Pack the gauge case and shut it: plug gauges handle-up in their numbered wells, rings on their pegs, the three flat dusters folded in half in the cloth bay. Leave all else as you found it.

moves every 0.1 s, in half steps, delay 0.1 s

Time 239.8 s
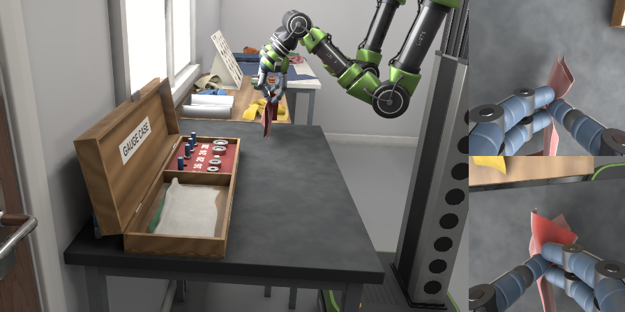C521 R535577620502600500600498494000t500493646i512504646m488505647e621567641 L533577578501600500400501505000t500510647i512498647m488498647e617567547

B500521500
B500528501
B500534501
R501498496 B500540501
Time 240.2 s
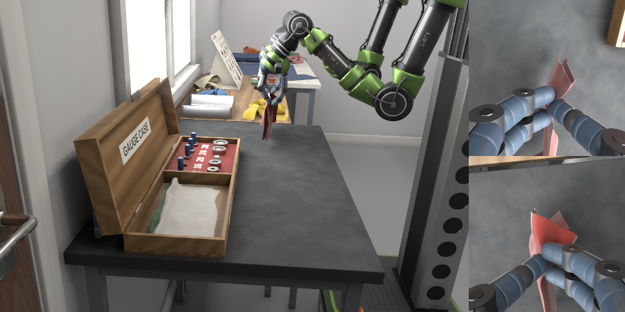C521 R535577611502600499600498494000t500493646i512504646m488505647e621567633 L533577568501600499400501505000t500510647i512498647m488498647e617567539

B499547500
B499552500
B500557501
B500561501
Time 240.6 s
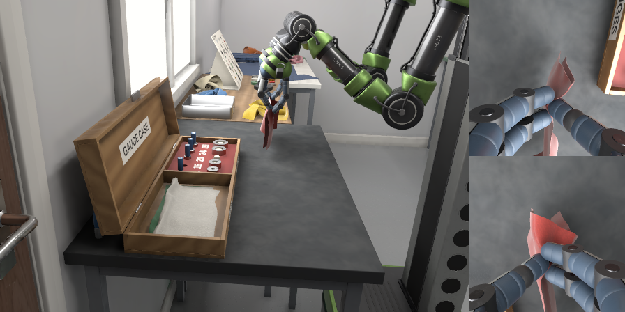C521 R534577591502600499600498495000t500493646i512504646m488505647e620567614 L532577548501600500400501505000t500510647i512498647m488498647e616567520

B500565501
B499568501
B499571501
B499572501
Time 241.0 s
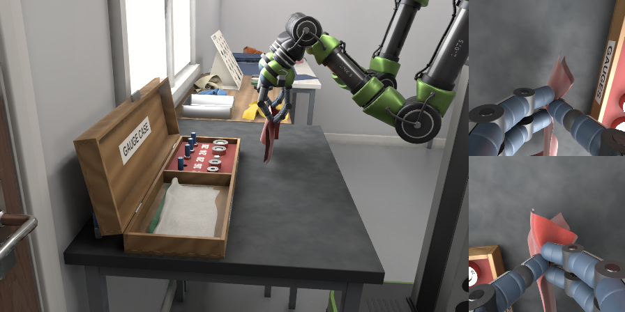C521 R532578562502600500600498495000t500493646i512504646m488505647e618567587 L530578519501600500400501505000t500510647i512498647m488498647e615567493

B500572501
B500572501
B500572501
B500571501
